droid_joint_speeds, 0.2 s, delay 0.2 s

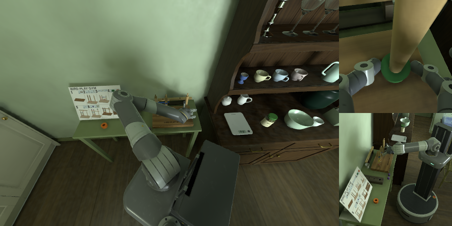R joints 22 85 -58 126 140 69 -33, 169 -573 839, 15 -71 -69, -97 -25 5, 46, tips 0 -36 176, 30 94 176, 0 34 178, -30 96 176. Torso joints 826. Base. Head -62 52. Camera -25 90 1688, 29 -54 -79, -88 -47 0

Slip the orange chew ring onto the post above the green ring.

[-0.17, -0.32, -0.16, 0.32, -0.49, 0.06, -0.04, 0.57, 0.000, -0.026, 0.002, 0.000, 0.077, -0.047, 0.000, 0.026, -0.002, 0.000, 0.075, -0.047, 0.000, 0.000, 0.000, 0.00, 0.00, 0.00]
